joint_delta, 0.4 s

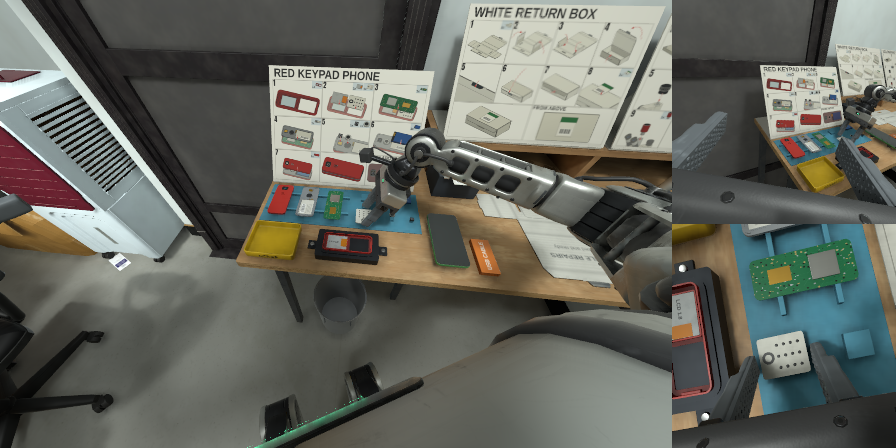R joints 42 57 -50 104 -102 71 -30, 454 -227 828, 19 38 -91, 91 -42 1, 52. L joints 7 37 30 117 -74 73 -47, 428 281 1085, 59 -80 -7, -80 -58 -13, 110. Torso joints 378. Base. Camera 113 -25 1246, 61 -21 -77, -33 -95 0

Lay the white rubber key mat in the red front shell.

R498501500502497498506496 B500500500
